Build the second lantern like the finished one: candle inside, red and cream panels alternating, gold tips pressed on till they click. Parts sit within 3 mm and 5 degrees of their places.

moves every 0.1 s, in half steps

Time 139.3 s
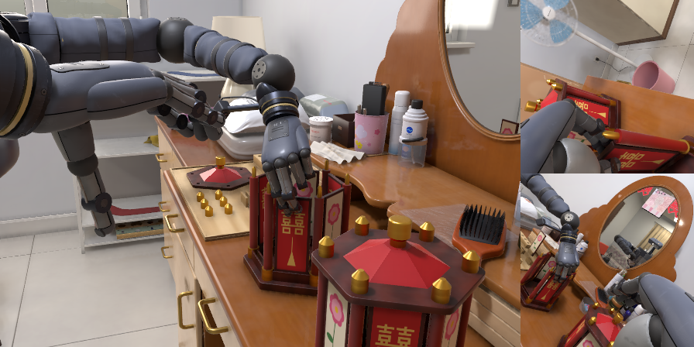C519 R477535353531586540553450568096t515488623i521606624m504606625r487607622l472604602e377513292 L514577437533594492518502598001t515462624i523446626m506446625r490457556l478458551e457521525

L500496500t500501500i500499500m500499500
L500490500t500502500i500499500m500498500
L500472500t500503500i500497500m500497500
L499450502t500503500i500496500m500496500
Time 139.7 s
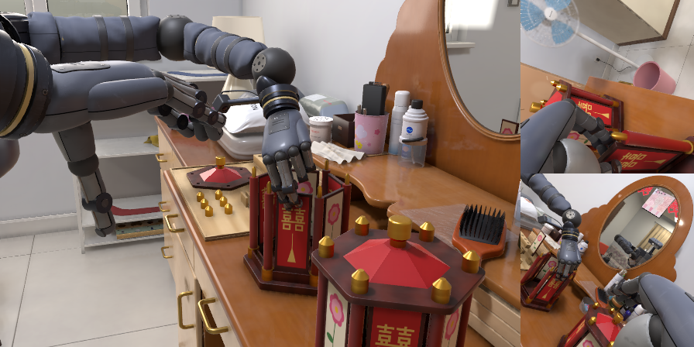C519 R477535353531586540553450568096t515488623i521606624m504606625r487607622l472604602e377513292 L514573437533594492518502598007t515465625i523444626m507443626r490457556l478458551e457519525

L501436504500498500500t500508500i500490500m500491500r500501502l500501501
L500434511498492499500i500490500m500491500r500502506l501502505e491462512
L502450530497480501500r500501505l501501504e482460525
L503470550499470504500i500498500r500501503l501501506
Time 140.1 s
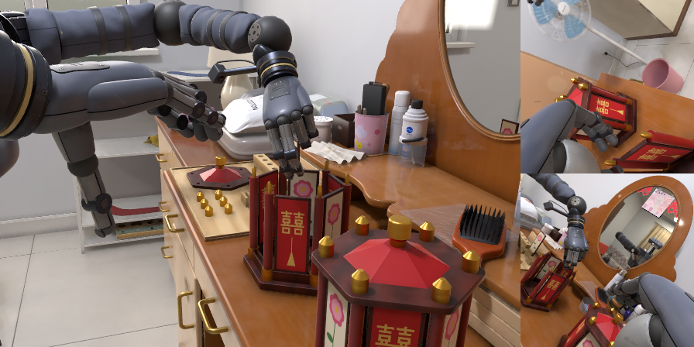C519 R477535353531586540553450568096t515488623i521606624m504606625r487607622l472604602e377513292 L514561441533594494508503600024t515472625i523433626m507433626r490459561l479460555e455512528

L503486563499464504500r500500502
L505494563497462503500r500500502l500501504
L505500563497462503500r500500502l500500502
L505504563497462503500r500500502
